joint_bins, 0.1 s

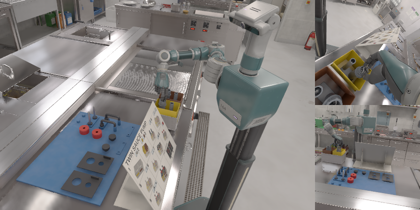R joints 99 133 -105 122 117 -79 -81, 186 -404 187, 0 0 -100, 41 91 0, 21, tips 15 29 124, 24 64 126, 6 65 125, -10 42 56, -22 42 51. Torso joints 845. Base. Camera 753 562 892, -40 -72 -57, -90 43 8

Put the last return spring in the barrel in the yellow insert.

128 128 128 128 128 128 128 50 128 126 128 128 130 128 128 130 128 128 128 128 128 128 128 128 128 128 128
